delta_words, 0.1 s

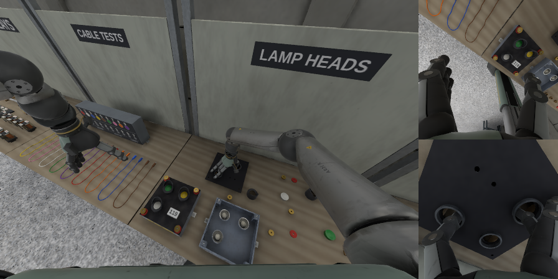R 120 772 469, 0 100 0, -93 0 -37, 92, tips 0 -56 145, 23 100 132, 0 53 147, -23 102 129. L -383 411 285, 0 100 -1, 98 0 18, 126, tips 0 76 145, 23 -74 147, 0 -74 147, -23 -74 147. Base. Camera 801, 0 73 69, 100 0 0

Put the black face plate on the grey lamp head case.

R right 1 close 5t500504500i500503497m500497500r500500500 L right 0 B500500500
